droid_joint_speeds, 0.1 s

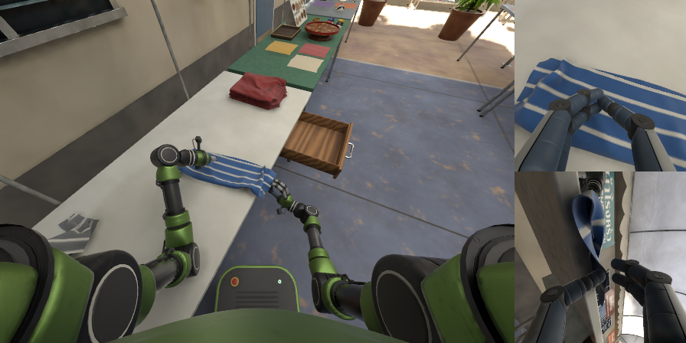R joints 5 -3 71 101 -64 -110, 525 -68 767, 46 62 63, -29 -57 77, 8, tips 0 -2 137, 12 23 146, -12 24 146. L joints 12 10 117 50 -98 78, 606 222 862, 63 -6 -77, -10 -99 0, 0, tips 0 4 145, 12 -4 146, -12 -4 147. Torso joints 479. Base. Head 0 55. Camera 104 0 1474, 57 0 -82, 0 -100 0

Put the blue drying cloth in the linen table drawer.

[0.02, -0.05, 0.14, -0.05, 0.00, 0.10, 0.80, 0.000, -0.078, 0.027, 0.000, 0.000, 0.000, 0.000, 0.000, 0.000, 0.00, 0.00, 0.00, 0.00, 0.00, 0.00, 1.00, 0.000, 0.000, 0.000, 0.000, 0.000, 0.000, 0.000, 0.000, 0.000, -0.002, 0.000, 0.000, 0.00, 0.00, 0.00]
